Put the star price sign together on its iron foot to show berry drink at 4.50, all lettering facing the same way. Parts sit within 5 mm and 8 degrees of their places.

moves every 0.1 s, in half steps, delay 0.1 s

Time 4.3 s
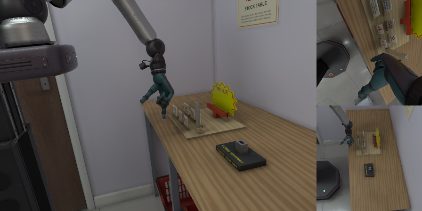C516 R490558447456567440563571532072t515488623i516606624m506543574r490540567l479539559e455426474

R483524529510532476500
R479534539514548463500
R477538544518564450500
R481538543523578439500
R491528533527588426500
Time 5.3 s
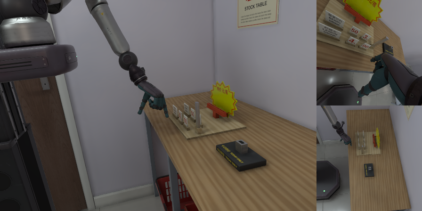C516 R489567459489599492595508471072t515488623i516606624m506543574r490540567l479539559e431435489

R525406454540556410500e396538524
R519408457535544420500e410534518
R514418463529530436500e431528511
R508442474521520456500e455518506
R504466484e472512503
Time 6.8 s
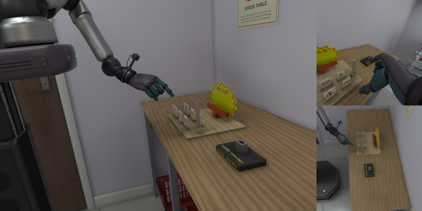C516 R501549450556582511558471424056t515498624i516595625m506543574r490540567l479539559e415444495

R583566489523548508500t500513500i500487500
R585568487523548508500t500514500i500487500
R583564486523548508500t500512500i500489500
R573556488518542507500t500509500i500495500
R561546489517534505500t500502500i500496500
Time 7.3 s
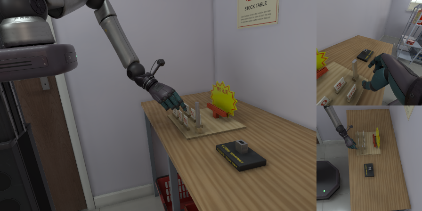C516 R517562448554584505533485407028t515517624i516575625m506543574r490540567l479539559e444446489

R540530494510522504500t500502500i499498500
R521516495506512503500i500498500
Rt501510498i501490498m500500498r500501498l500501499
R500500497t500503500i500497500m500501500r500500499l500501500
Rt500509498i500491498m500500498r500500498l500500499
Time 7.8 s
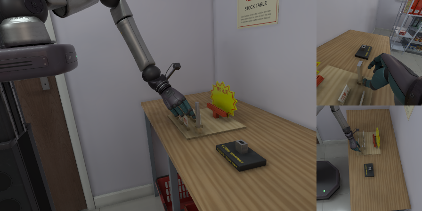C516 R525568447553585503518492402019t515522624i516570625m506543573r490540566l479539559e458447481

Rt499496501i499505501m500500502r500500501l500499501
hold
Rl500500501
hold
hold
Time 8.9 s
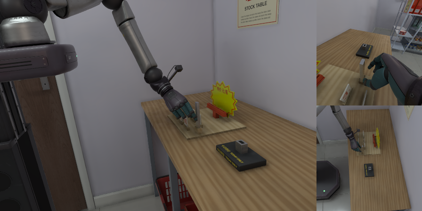C516 R528571448553585503518492402020t515522624i515571625m506543575r490540566l478539560e460449480

R524524504t500506500
R517516503t500505500i500495500
Rt500504500i500495500
Rt500504500i500495500
Rt500499500i500495500
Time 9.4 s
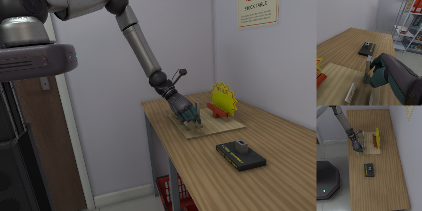C516 R531575449552585503518493402008t515530625i516564626m506543575r490540566l478539560e463454479

Rt500502499i500498499
Rt500507498i501494498m500500498r500500498l501500499
Rt501511497i501493497m500500497r500500497l501500497
hold
R499496499m500500497r500500497l501500497
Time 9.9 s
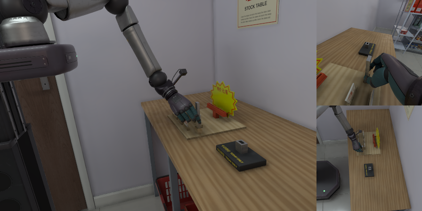C516 R531575449553585503518493402006t515531624i516562625m506543573r490540564l479539558e463454479

R499482499t500508498i501492498m500500497r500500497l501500497
R500466497m500500497
R500448494m500500497r500500497l500500498
R503436489t501508498m500500497l500500498
R516432463
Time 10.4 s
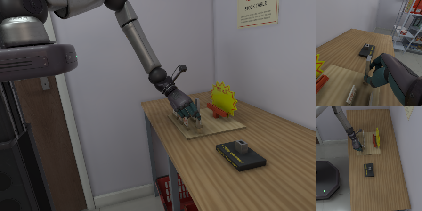C516 R532570449553585503518493402006t515531624i515562625m506544568r490540560l479539554e462451479

R533436434m500500497r500501497l500501498e511452477
R548442404
R558450389m500500497
R562460379
R563472375m500501498r499501499l500501499e543502461
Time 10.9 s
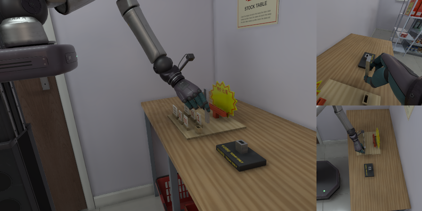C516 R538560438553585503518493402006t515531624i515562625m506544565r490541557l479540552e465442474

R564484373e547522462
R564496373e552532458
R563508377r500502499l500501500e553544457
R558516386500502500500e550554460
R542526413e540554467
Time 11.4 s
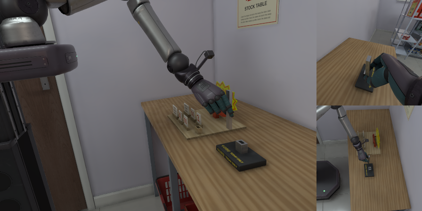C516 R552558411552585503518493402007t515531624i515562625m506545563r490542556l478542551e474445466

R527532443
R512528470
hold
hold
hold
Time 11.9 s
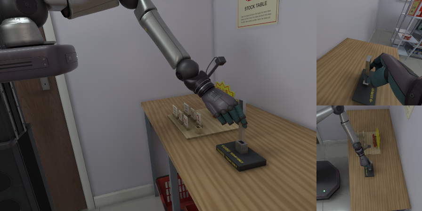C516 R557563402552585503517493402007t515531624i515562625m506545563r490543556l478542551e480453462

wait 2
R499500499
R499500499501498499500
R497502500503498497500
R496502499
R497504497
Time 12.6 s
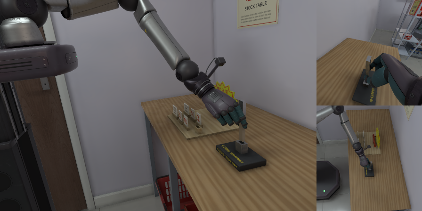C516 R557563402553585504518493402007t515531624i515562625m506545563r490543556l478542551e479455463

R497506497
R499508499
R499510499
R497512497
R497512497
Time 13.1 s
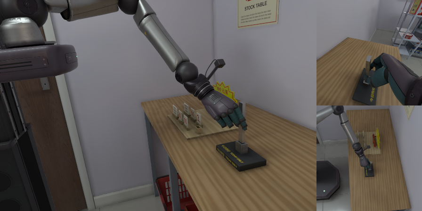C516 R557565402553584504518493402007t515531624i515562625m506545563r490543556l478542551e478458464

R497512497
R499512499
R499512499
R499512499
R497512497
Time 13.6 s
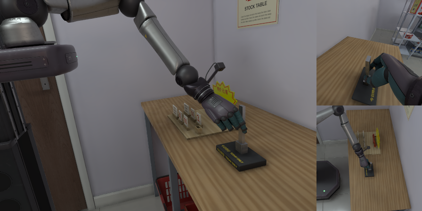C516 R557567402553584504518493402007t515531624i515562625m506545563r490543556l478542551e479460464

R497514497
R497514497
R499514499
R499512499
R499512499
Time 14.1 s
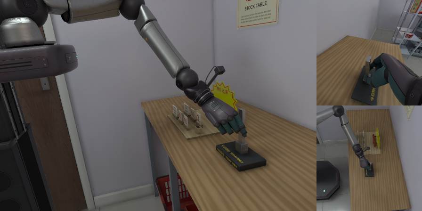C516 R557570402553584504518493402007t515531624i515562625m506545563r490543556l478542551e479463464

R497512497
R497512497
hold
R500504497
hold
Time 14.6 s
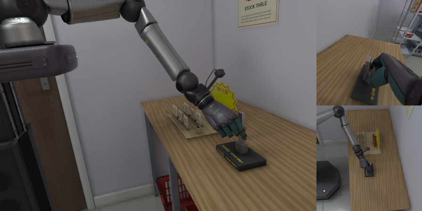C516 R557573402553585504518493402007t515531624i515562625m506545563r490543556l478542551e479465464

R499500499
R499500499
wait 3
Rt501504499i500496499
Rt500499500i500499500
Rt500498500i500502500
Rt500496500i500504500
Rt500492500i500508500m500500502r500499502l500499501
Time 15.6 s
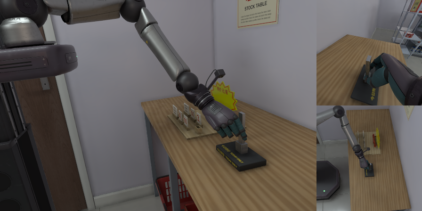C516 R557573402553584504518493402009t515530624i515563625m506545563r490543556l478542551e480465464

Ri500508500m500497504r500497503l501498505
Ri500505500m500498508r500499505l500499503
Rm500499507r500499503l501498506
Rm500501506r500501505
Rm500501504r500499505
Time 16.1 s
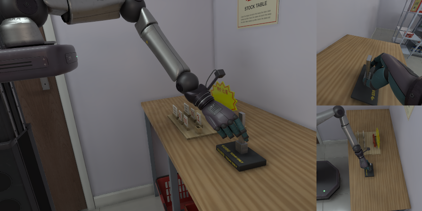C516 R557573402553584504518494402019t515523624i515572625m506542570r490541560l478540555e480465464

Rr500499505l500500502
hold
Rr500500501
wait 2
R482484493e478508529
R464470491e442534563
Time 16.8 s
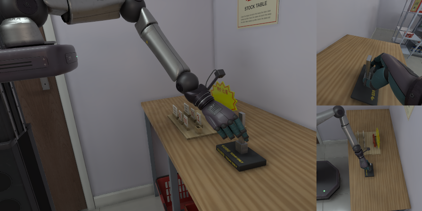C516 R557573402553584504518493402020t515522624i515572625m506543574r490540566l478539559e480465464

R440454492497496503500e386588607
R434440502494492503500t500504500i499495500e353614614
R442446528487482507500e360602593
R460456550482472510500t500504500i500495500e389556565
R476476568475466515500t500504500i500494500e420516545
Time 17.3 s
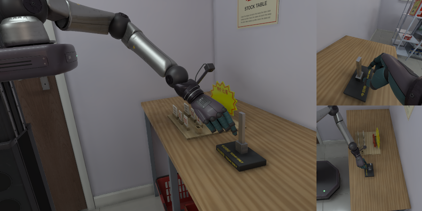C516 R549567402552586504520492402018t515524624i515570626m506543574r490540566l478539559e460479481

R483488575472462517500i501495500e438496535
R486494581471462516500t500504500e444494529
R484496582472460517500t500501500e433516527
R486498584472460517500t500503499i500495499r500500499e425526525
R486498584472460517500t500502500i500499500r500500501e424532521
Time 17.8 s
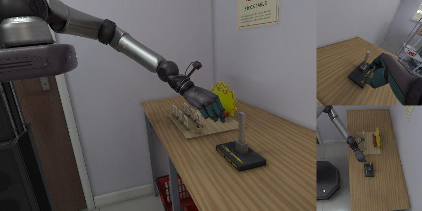C516 R543562417541591499546478414009t515530624i516563626m506543574r490540566l478539559e446482488

R487498582471460516500t500503499i500497499r500500499e432522518
R487498582471462516500t500501501i500502501r500500501e439510517
R487498582469460517500i500502500e442510514
R487498585471460519500e445512511
R487498585471460519500e446512509
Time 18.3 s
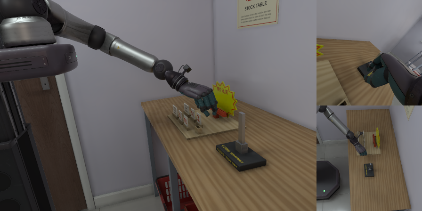C516 R541562433532594490569470434006t515532624i516562626m506543574r490540566l478539559e432486492

R486498584472462517500e451508508
R487498582472462517500e455506506
R486498584472460517500e459504505
R486498584472460517500e462502505
R486498584472460517500e465498505
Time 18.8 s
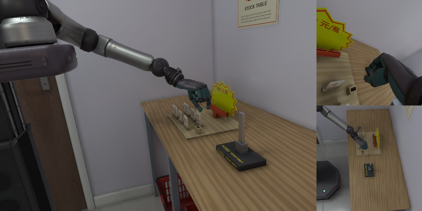C516 R538562448525595480586469458006t515532625i516562625m506544574r490540566l478539559e423487494

R486500584472460517500e470494505
R486502584471460516500e475496503
R484508585471460516500
R486512584472462517500
R484520585472462517500
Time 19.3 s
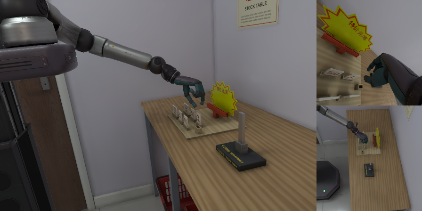C516 R535563466520592466597476492006t515532625i516562625m506544574r490540566l478539559e417487494

R486526584472462517500
R486530575473464516500
R487530562478468515500
R491522541485478510500
R495512523
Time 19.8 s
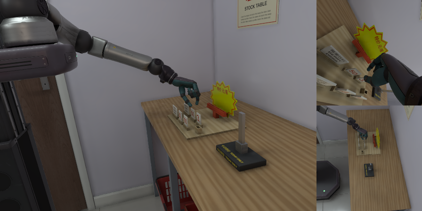C516 R533568481520587454597488520006t515532625i516562625m506544574r490540566l478539559e415488494

hold
hold
hold
hold
Re501496501
Re506488503
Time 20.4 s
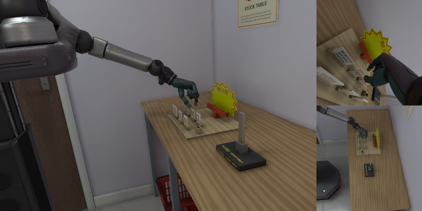C516 R532569484520586452596491525006t515532625i516562625m506544574r490540566l478539559e416488494

Re510480504
R497502497e510480504
R499516499e508496500
R499524499e508510497
R499522496e508508497
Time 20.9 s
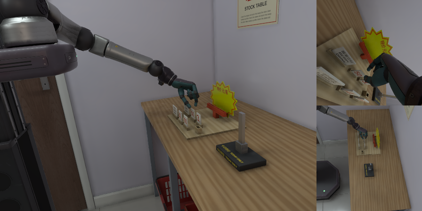C516 R532570484520586452596491525006t515532625i516562625m506544574r490540566l478539559e417485495

Re511496500
R499506499t500506500i500496501
R499512499e511496500
R499522499t500506500i500495500e508510497
R499520499t500506500i501493500e504514496
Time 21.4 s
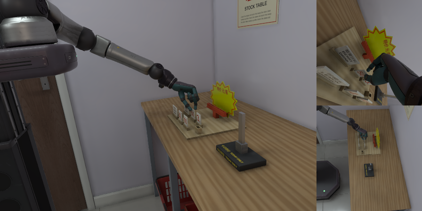C516 R532574484520586452596491525000t515537625i516559626m506544574r490540566l478539559e419485494

Rt500505500i501493500
Ri501494499
Rt501506498i501494497r500500499
Rt501511496i501491496m500500497r500500497l501500498
Rt502512495i502489495
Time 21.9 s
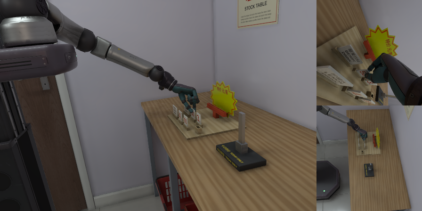C516 R532576484520586452596491525000t515540625i516555626m506544574r490540566l478539559e420487494

Ri502488496m500500497r500500497l501501497
Rm500500497r500500497
R500496497m500500497r500500497l501500498
R500480497t501510497m500500497r500500497l500500498
R504464496
R521446487501502499500i502489496m500500497r500500497l500500498
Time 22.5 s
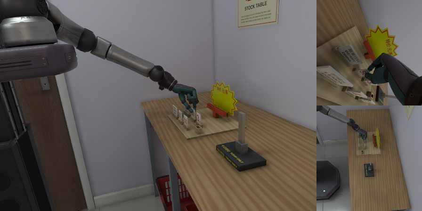C516 R532576484520586452596491525000t515541624i516555626m506544568r490540561l479540555e420487494

R543440475500504497500
R576442456500506494500t502511496m500500497r500501497l500501498
R604450445500508492500
R619460443501508490500m500501498
R619470451503508491500m500501498r499501499l500501499
